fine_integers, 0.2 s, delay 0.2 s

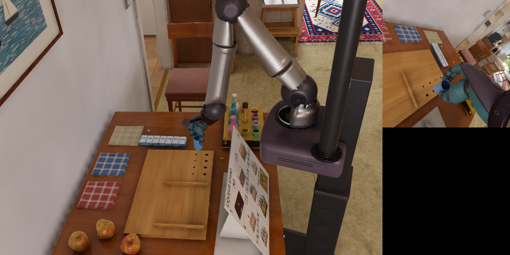R 423 19 228, 0 0 -100, 77 -64 0, 27, tips 15 26 124, 24 69 125, 7 68 125, -10 43 56, -22 41 51. Base. Camera -72 1106 1200, 34 -72 -61, -92 -38 -7
42284,1940,22802,-28410,-13409,-46,2690,1527,2634,12418,2401,6859,12539,673,6789,12464,-975,4254,5617,-2189,4141,5068,0,0,0

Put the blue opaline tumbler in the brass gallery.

39992,-9232,22935,-28506,-13199,-15,1201,1600,3592,12182,2344,6384,12390,653,6353,12322,-990,4196,5655,-2123,4063,5109,6,3,1
